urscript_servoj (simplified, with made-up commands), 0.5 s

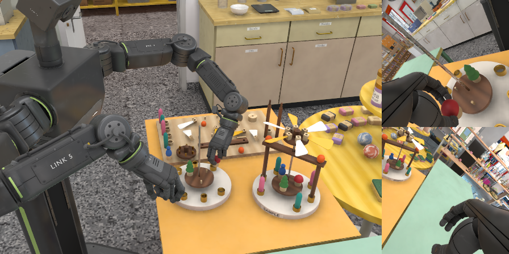R joints 113 75 -97 129 78 -73 48, 454 -251 334, 0 0 -100, 99 17 0, 30, tips 12 18 104, 20 61 105, 6 60 105, -8 34 55, -18 33 50. L joints 88 45 -110 84 132 -61 -89, 491 172 119, 0 -1 -100, 33 94 -1, 25, tips 12 -20 105, 19 -58 105, 5 -58 105, -8 -35 48, -18 -35 43. Torso joints 782. Base. Camera 668 -802 909, -22 80 -56, 97 26 -1
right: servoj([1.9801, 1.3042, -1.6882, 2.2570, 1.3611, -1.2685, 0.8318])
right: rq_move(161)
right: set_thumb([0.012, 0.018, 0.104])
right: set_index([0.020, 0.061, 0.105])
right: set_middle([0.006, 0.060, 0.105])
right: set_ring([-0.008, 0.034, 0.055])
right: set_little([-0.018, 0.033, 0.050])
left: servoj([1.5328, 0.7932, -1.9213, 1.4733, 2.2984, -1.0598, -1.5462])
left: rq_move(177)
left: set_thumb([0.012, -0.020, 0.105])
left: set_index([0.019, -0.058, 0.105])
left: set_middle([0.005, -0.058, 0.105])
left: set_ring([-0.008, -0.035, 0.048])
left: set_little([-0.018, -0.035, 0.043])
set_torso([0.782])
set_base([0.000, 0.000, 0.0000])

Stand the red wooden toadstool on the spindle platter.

right: rq_move(160)
right: set_index([0.020, 0.060, 0.105])
right: set_ring([-0.009, 0.034, 0.055])
right: set_little([-0.017, 0.033, 0.050])
left: servoj([1.5104, 0.6640, -1.9326, 1.5417, 2.2648, -1.0757, -1.6070])
left: rq_move(224)
left: set_thumb([0.013, -0.032, 0.102])
left: set_index([0.019, -0.053, 0.104])
left: set_middle([0.005, -0.052, 0.104])
left: set_ring([-0.009, -0.035, 0.047])
